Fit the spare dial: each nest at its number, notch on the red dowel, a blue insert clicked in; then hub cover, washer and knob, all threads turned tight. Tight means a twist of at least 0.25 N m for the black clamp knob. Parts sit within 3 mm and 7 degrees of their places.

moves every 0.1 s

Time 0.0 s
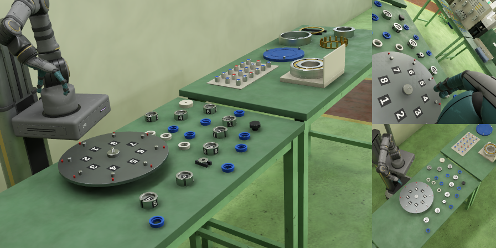C524 R383625622500600500595500469081t513490603i518589604m503590605e359570705

R501500500
R501497500
R501490500e500491500
R501481499e500482500
R500473499e500475500
R500469499e500473500
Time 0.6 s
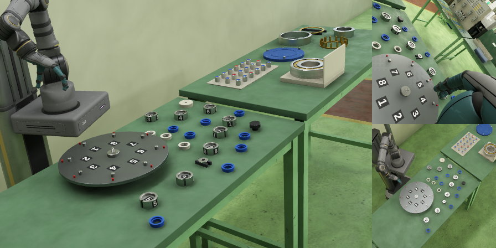C524 R383620622500600500595500469081t513490603i518589604m503590605e359566705

R500469500e500473500
R501473500e500473500
R501482499e500475499
hold
R501497499
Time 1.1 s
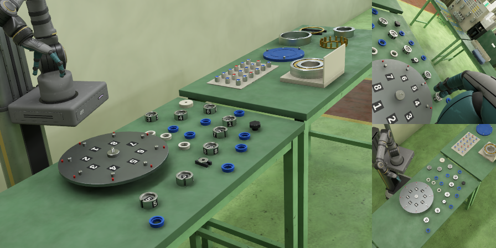C524 R383610621500600500595500469081t513490603i518589604m503590605e359555704

hold
hold
hold
hold
Ri501500500m501500500
Ri502500500
Rm502500500
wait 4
B500500499
B502501491
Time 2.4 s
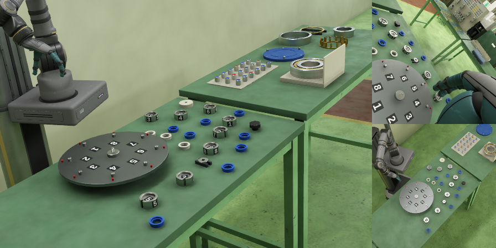C524 R383610621500600500595500469081t513490603i520589604m505590605e359555704

B506504476
B511506459
B514508445
B516508436
B517509432
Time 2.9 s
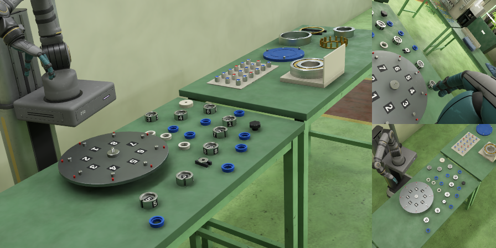C524 R375610618500600500589500454081t513490603i520589604m505590605e364555704

B517509434
B515508441
B512506452
B508505466
B504503483
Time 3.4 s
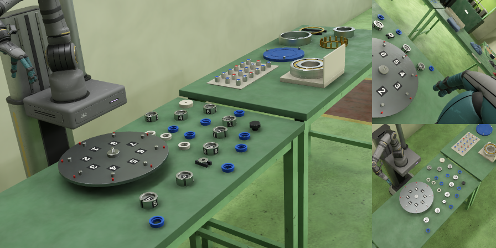C524 R365610615500600500578500437081t513490603i520589604m505590605e370555702

hold
hold
hold
hold
hold
R502501498501499501500
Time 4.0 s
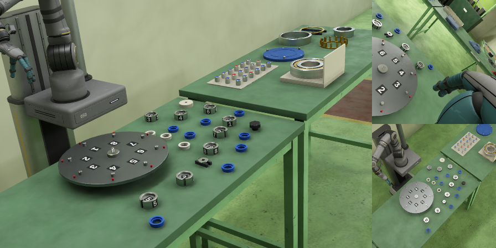C524 R364610616500600500578500437081t513490603i520589604m505590605e371555702

R507505495502497503500
R517511491505494506500
R528519485508489510500
R541527481510484515500
R555535477511480519500
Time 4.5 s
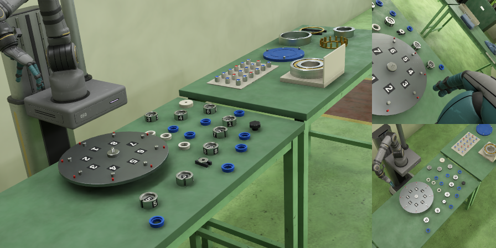C524 R371615612489599507583513446081t513490603i520589604m505590605e372555695

R570543476510475522500
R585550478509470523500e521513449
R601556484507466522500e526519446
R616560493505463519500e531526446
R630563506502461514500e538533448
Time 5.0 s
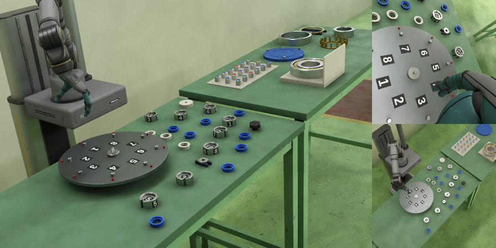C524 R405636605455589507588545486081t513490603i520589604m505590605e382561675

R642563523499460508500e543539452
R649561542498461501500e546545459
R650555561498463494500e549549466
R646547576500468487500e549553474
R637537587502473482500e548555482
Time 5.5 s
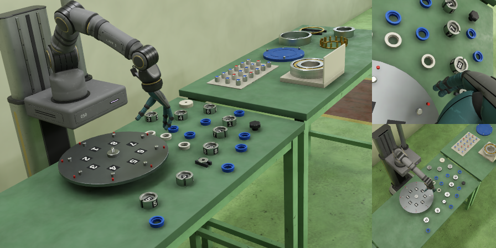C524 R464660622456588480581548533081t513490603i520589604m506590605e401580658

R624527593505480479500e545555490
R608518592508486478500e540554496
R591511585510492479500e535552501
R575507575512496480500e530548504
R560504562512500483500e524544506
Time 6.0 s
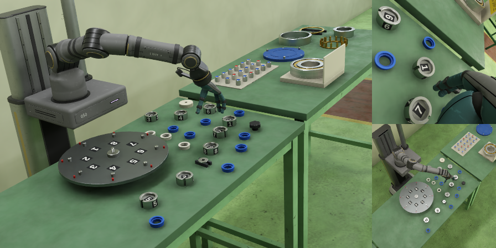C524 R508668659485598484582521553081t513490603i520589604m506590605e418602657

R547503549512502486500e519536508
R535502537510503489500e514530507
R524502526508503492500e510523505
R515502516506502495500
R507501508
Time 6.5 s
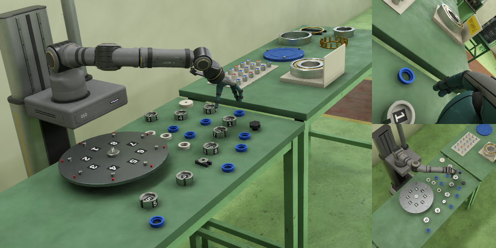C524 R523670676499600498586502552081t513490603i520589604m506590605e424614660

R503500503
hold
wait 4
R499499499
R498499499
hold
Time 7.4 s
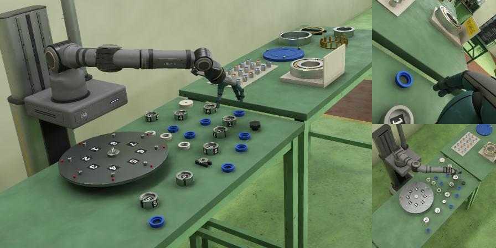C524 R524670677500600500586500552081t513490603i520589604m506590605e425615660

hold
hold
R500507499500501500500t500501500i500496501m500498500
R500514499t500507501i500492501m500493500
R500520499t500509501m500488500
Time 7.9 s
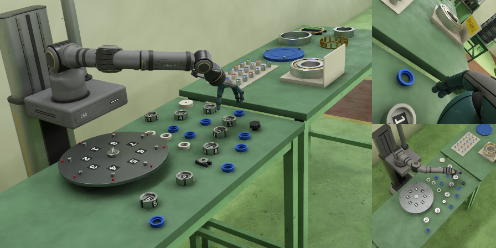C524 R524673676500600500586500551078t513494604i520583605m505585605e425615660

R500522500t500508501i500495500m500489500
R499522500t500506500i500495500m500495500
R499520500t500505501i500498500m500498500
R499515500t501521500i500490501m500491499
Rt500505500i500498500m500498500
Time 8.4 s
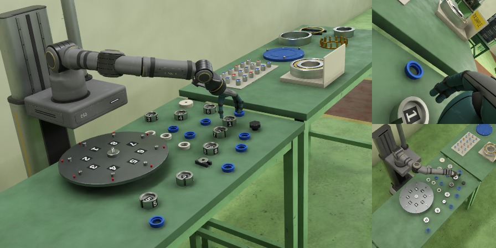C524 R524681677500600500586500551052t513510605i520574606m505573605e425619661

Rt501517498i500491500m500491499
Rt499491499i500503499m500504500
hold
hold
hold
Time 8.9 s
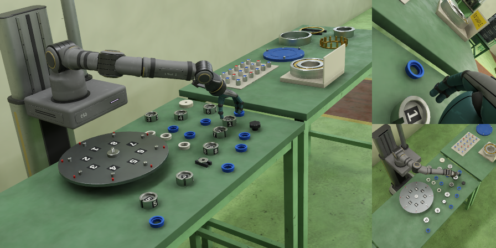C524 R524681677500600500586500551059t512504604i520576605m505576605e426620661

R499501502t500499500i501500500m500500501
R498504505t500494500i500505500m500505500
R498509505m500505500
R498514504
R498517502
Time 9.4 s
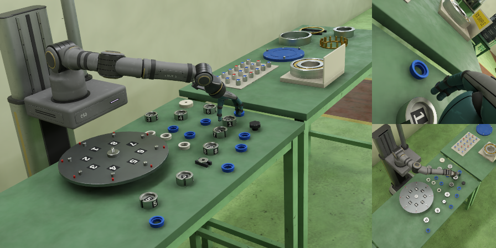C524 R523685678500600500586500551070t512498604i520581605m506581605e426620661

R499517501
R499512500
hold
hold
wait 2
Rt501506500i500494500m500495500
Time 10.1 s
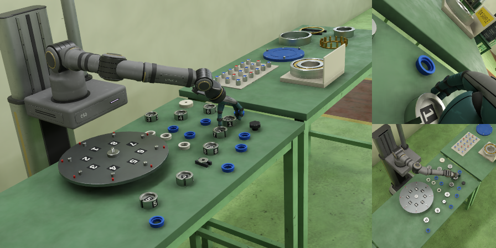C524 R523689678500600500586500551071t512497604i520581605m506581605e426623661

hold
Ri500494500m500495500
Rt500505500i500494500m500495500
Rt500505500i500494500m500495500
Rt500506500i500494500m500495500
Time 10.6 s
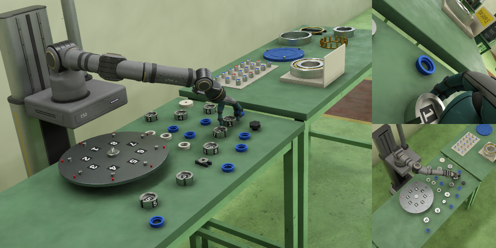C524 R523689678500600500586500551054t513505604i520571605m505573605e426623661

Rt500505500i500495500m500495500
Rt500505500i500495500m500495500
Rt500499500i501500500m500495500
Rt500499500i500501500m500498500
Rt501513499i499494500m500496499
Rt502527496i499488499m500490498
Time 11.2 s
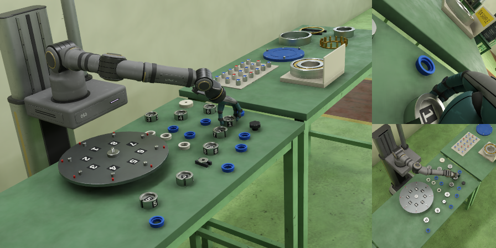C524 R523688678500600500586500551048t513508604i520568605m505568605e426623661

Rt502535491i499483497m499485496
hold
Rt502533491i498482497m500483496
hold
Rt503533491
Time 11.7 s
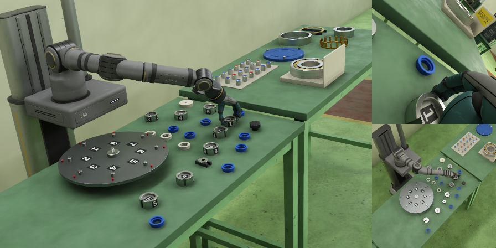C524 R523688678500600500586500551044t512511605i520567605m506568605e426623661

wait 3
R500498499
R500496499
R499491499
R498484498
R491474494500501500500e488484488
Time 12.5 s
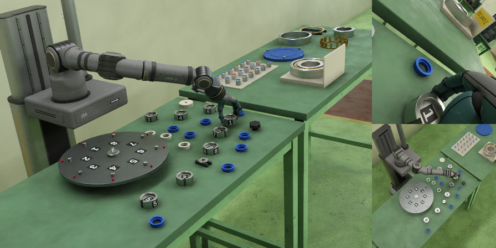C524 R523686678500600500586500551044t512511605i520567605m506568605e426621661

R481467487500503500500e478478478
R465464478500505500500
R452467469500508500500
R441475465500509500500
R435482464501510500500
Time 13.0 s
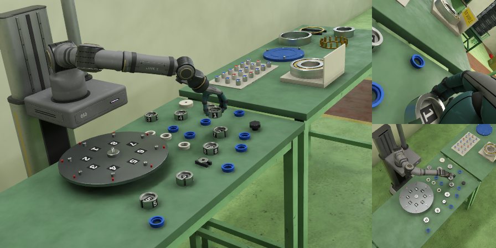C524 R507673667501600499590500543044t512511605i520567605m506568605e411609649

R432488465501510500500e433472476
R431491466501510501500e433475483
R430493468500510501500e432476490
R429495470500510501500e432478496
R428496472500510500500
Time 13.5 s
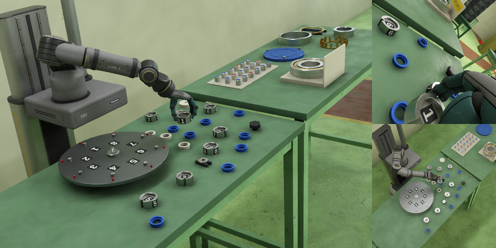C524 R479671653501600499596500529044t512511605i520567605m506568605e384598641

R428497474501511500500
R427498475501511500500
R427499477501511501500
R427499479500511501500t504533491m499483495
R426499481500511501500e433498530
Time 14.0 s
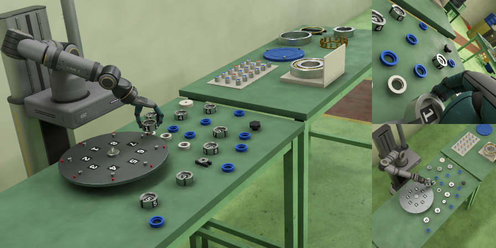C524 R450670643500600500599500514044t513511605i520567605m505567605e356592646

R426499482500511501500
R425499484500511500500
R425499486500512500500
R425500487500512500500
R425500489501512500500
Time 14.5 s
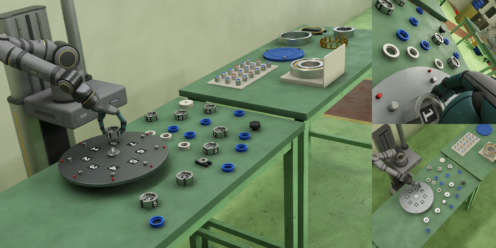C524 R419670636500600500600500498044t514510605i520567605m505567605e329594663

R427500490501512500500
R437500492500510500500
R451500495500508501500
R470500497500505501500
hold
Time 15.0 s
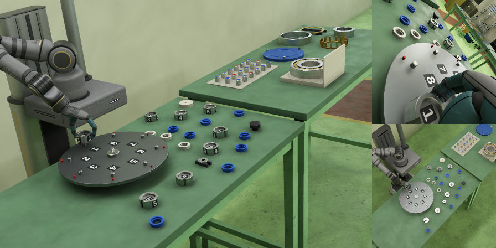C524 R397671634500600500599500486044t514510605i520567605m505567605e316598683

hold
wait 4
R501499499t502534490
R502500499
hold
hold
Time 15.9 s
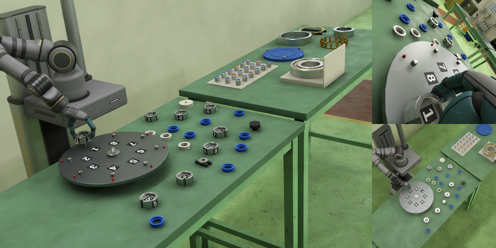C524 R397671633500600500599500485044t513511605i520567605m505567605e316598683

hold
R500501499500501500500
R500504499500502500500e499503500
R500508500
R500510500t501533490
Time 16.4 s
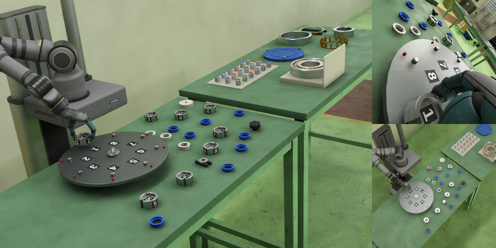C524 R397673633500600500599500484044t513511605i520567605m505567605e316598683

R501510500
R501509499
R501506500
hold
hold
hold
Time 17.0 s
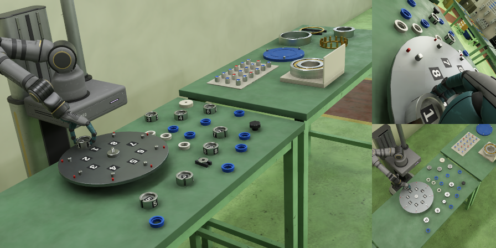C524 R397676633500600500599500483044t512510604i520567605m505567605e316599682

R501501499t502526495i499486498m500487497
R501499499t501509499i500495499m500496499
R501494499t500499500i500501500m500501500
R502488499t500499500i500502500m500501500
R508481499500499500500t500499500i500502500m500502500
R518478500500497500500t500499500i500502500m500502500
R538483501500493500500t500495499i500505500m500505500
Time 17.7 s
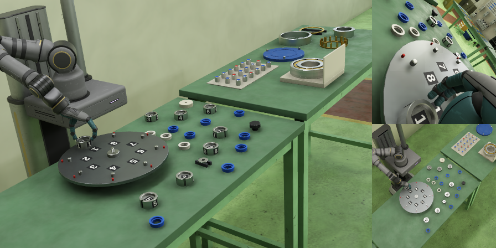C524 R399671633500600500599500484050t512507604i520570605m505570605e317597682

R556491504500489500500t500491500i500510500m500510500
R567497509500486500500t500491500i500511500m500511500
R571499514500486500500i500506500m500506500e541493444
R571500520500486500500t501499500e545493448
R570500526500486499500e550492454
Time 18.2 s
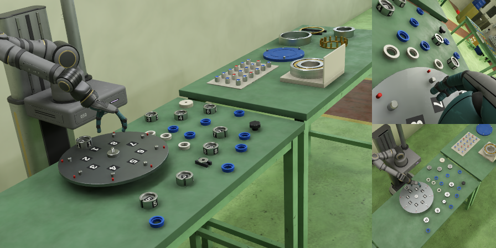C524 R424669638499600500600501502070t512498604i520580606m505580606e331593661

R568500531500486499500e554490460
R565500537500487499500e556490467
R561500541500487500500e558489473
R558500545500487499500e559488480
R555500549500487499500e560489485
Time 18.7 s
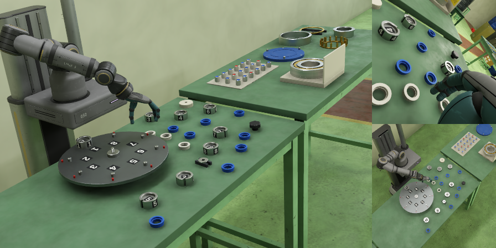C524 R450669653500600500598500521069t513498604i520580606m505580606e355589648

R551501553500487499500e561490491
R547502557500488500500e561490497
R543504560500488500500
R539506563500488500500
R535508564500488499500
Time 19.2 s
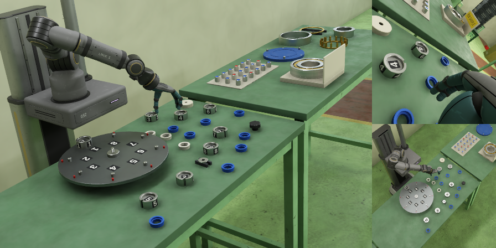C524 R469670677499600500593501538069t513498604i520580606m505580606e380584648

R529514565500489499500
R524519563500490499500
R517524550500492499500
R511525534500494500500
R505519518
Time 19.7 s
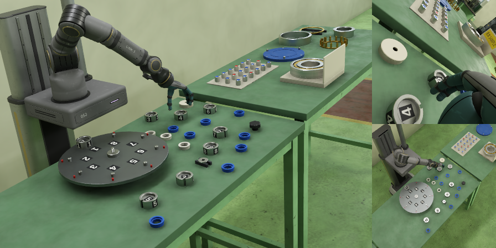C524 R478678700500600500587500550069t513498604i520580606m505580606e403580659

hold
hold
hold
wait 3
R499499500
hold
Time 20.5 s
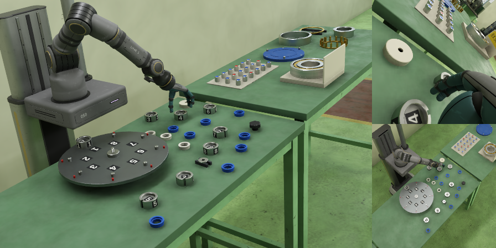C524 R479681702500600500586500551069t513498604i520580606m505580606e407580662

hold
hold
R498508500501498499500t500504500i500498500m500498500
R497517502501497500500t500506500i500496500m500496500
R497523502m500496500
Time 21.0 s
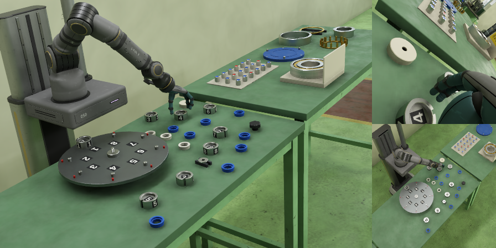C524 R478684703500600500585500553063t513502604i520578606m505578606e408580662

R499520501t500506500i500496500m500495500e523494528
R500512500t500506500i500496500m500495500e517492526
R500505499i500496500m500495500e509494517
Rt499505500i500496500m500495500e503497507
R500500499500500499500t499505500i500496500m500495500e501499502
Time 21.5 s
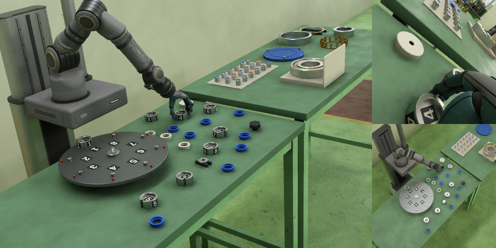C524 R478689703500600501585500553050t513509604i520572606m505570606e414579670

Rt499500500i500496500m500495500e500499501
Rt500499500i500496500m500499500
Ri500495500
Ri500495500
Rt500508500i499498500m500496499
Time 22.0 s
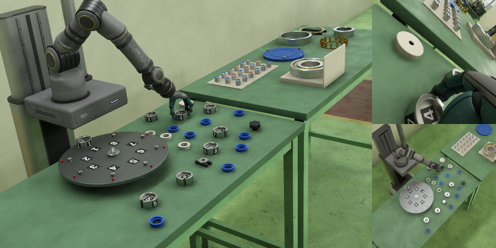C524 R478689703500600500585499553048t512507604i521567606m505569606e414578670

Rt501521498i499492499m500490498
Rt503532493i498487498m500485496
Rt503533491i498484497m500484495
Rt503534490i498482496m500482495
Rt503533491
R500498499
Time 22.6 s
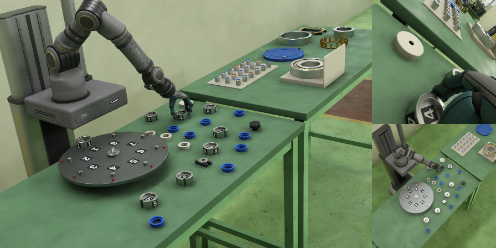C524 R478689703500600500585499553044t513511605i520567605m505567605e414579670

R499496499
R499491499
R499484498e479508470
R496473492500502500500e466511459
R493462482500505500500e455506460
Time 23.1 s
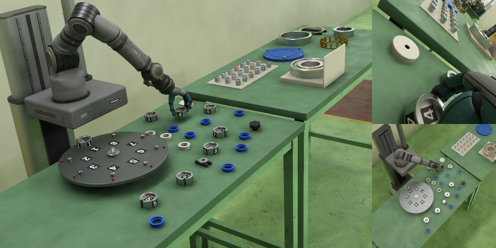C524 R477683702500600500585500552044t513511605i520567605m505567605e408580663

R486459466500511500500e446496471
R479461451500516500500e441490481
R474469439500520500500e439489488
R471476433500521500500e441491493
R470483430500522500500e446494498
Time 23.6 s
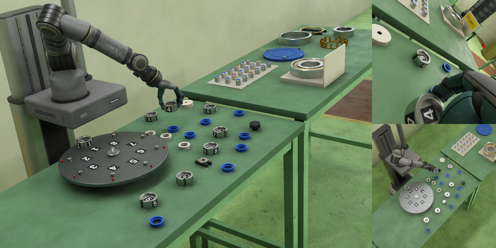C524 R469670680500600500595500530044t513510605i520567605m505567605e385577654

R470488429500523500500e451496501
R470492428500523500500
R470494428500523500500
R470495428500523500500
R470497428500523500500
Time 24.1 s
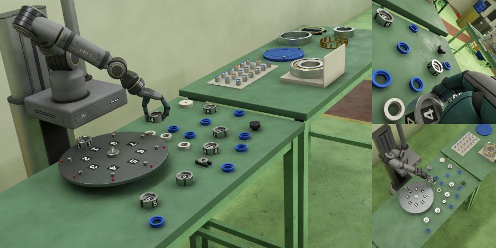C524 R457667650501600500600499498044t513510605i520567605m505567605e367577654

R469498428500524501500
R469499428500524501500
R469499428500524501500t502534490i499483497m500483495e485506500
R470499428500523500500
R470500428499523500500
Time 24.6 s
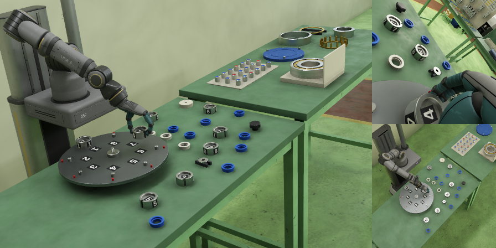C524 R446667620500600501594500465044t512511605i521567605m505567605e359579654

R470501429499523500500
R470501429499523500500
R470501429500523500500e501513489
R470503429500523500500e504516487
R471505431499523500500e507518485
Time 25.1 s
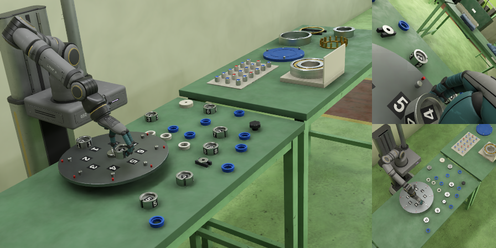C524 R434668591501600501577500437044t512511605i521567605m505567605e358584650

R476507442499519501500e509517486
R482508456499514501500e509515488
R490506474499508500500
R495503488499504500500
R499500496
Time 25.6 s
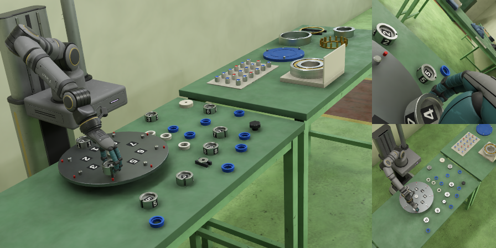C524 R428671576500600500566500425044t512511605i521567605m505567605e361590646

hold
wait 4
R501498501
hold
hold
hold
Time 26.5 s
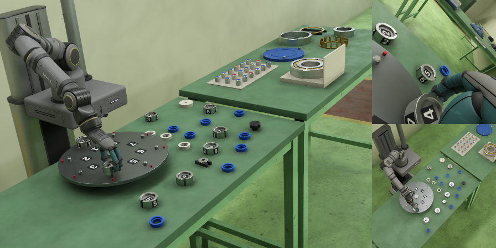C524 R428671576500600500566500425044t512511605i521567605m505567605e361590646

R501502501500502500500t504534491
R501505502500504500500
R502508502500504500500
R501509501
R500509500
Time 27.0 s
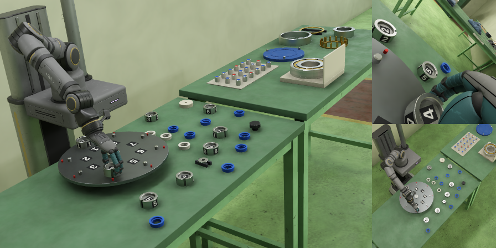C524 R429674577500600500563500423044t513510605i521567605m505567605e364588646

R500509500
R500507501
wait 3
R501501501t502518497i499491499m500491498
R501499501t501500500i500499500m500499500
R501494501t500499500i500501500m500501500
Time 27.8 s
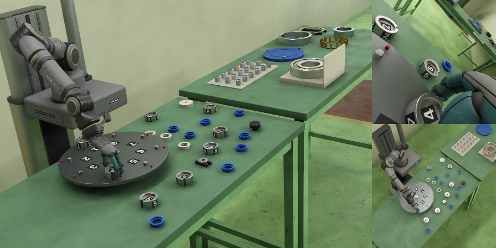C524 R429676577500600500563500422046t513509605i521568605m505568605e365589645

R502488501t500499500i500502500m500501500
R508481501t500499500i500502500m500502500
R517478501500501500500t500498500i500503500m500502500
R536482501t501492500i500508500m500508500
R555490503500502500500t500489499i499512500m500512500
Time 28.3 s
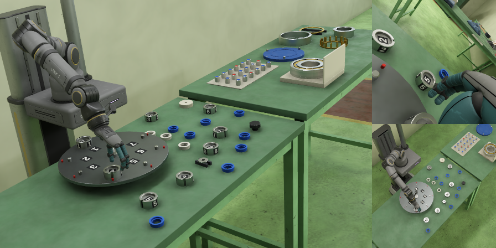C524 R436669577500600500563500422058t513503605i521574606m505574606e367587646

R567496504500502500500t500492500i499508500m500509500
R572500504500503500500t500497500m500504500e551514493
R573502504
R573506504500503500500
R570514504
